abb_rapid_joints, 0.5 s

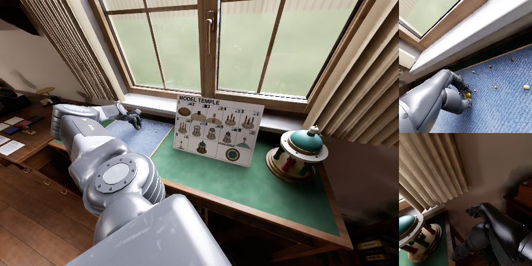R joints 70 50 -62 78 -78 41 -146, 627 -196 199, 1 80 -60, 100 -4 -4, 96, tips 15 -12 123, 21 106 124, 4 106 125, -13 107 122, -28 104 102. L joints 93 107 -127 49 128 -26 -16, 121 874 26, 0 0 -100, -56 -83 0, 10, tips 14 -33 124, 24 -57 126, 6 -58 125, -10 -40 61, -21 -40 55. Torso joints 268. Base. Head 54 41. Camera 71 70 583, 41 61 -68, 80 -59 -5
T_ROB_R: MoveAbsJ [69.9,50.0,-62.5,78.2,-77.5,41.2,-146.0], vmax, fine, tool0;
T_ROB_R: g_MoveTo 96.0;
T_ROB_R: Set_thumb [15.0,-12.0,123.1];
T_ROB_R: Set_index [21.1,105.7,124.2];
T_ROB_R: Set_middle [4.0,106.2,125.3];
T_ROB_R: Set_ring [-12.5,106.7,121.6];
T_ROB_R: Set_little [-28.1,104.4,102.2];
T_ROB_L: MoveAbsJ [93.0,106.9,-127.1,49.3,127.9,-26.2,-16.5], vmax, fine, tool0;
T_ROB_L: g_MoveTo 10.0;
T_ROB_L: Set_thumb [14.1,-32.7,124.5];
T_ROB_L: Set_index [23.9,-57.5,126.3];
T_ROB_L: Set_middle [5.9,-58.0,125.0];
T_ROB_L: Set_ring [-9.6,-40.0,60.9];
T_ROB_L: Set_little [-20.7,-39.7,54.9];
Set_torso [267.6];
Set_base [0.0,0.0,0.0];
Set_head [53.7,40.9];

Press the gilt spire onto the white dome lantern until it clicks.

T_ROB_L: MoveAbsJ [87.0,108.3,-118.7,51.5,123.9,-28.3,-13.2], vmax, fine, tool0;
T_ROB_L: g_MoveTo 0.2;
T_ROB_L: Set_thumb [17.1,-49.6,119.5];
T_ROB_L: Set_index [22.0,-46.4,122.2];
T_ROB_L: Set_middle [5.5,-51.2,122.0];
T_ROB_L: Set_ring [-9.6,-40.9,57.3];
T_ROB_L: Set_little [-21.0,-40.5,52.3];
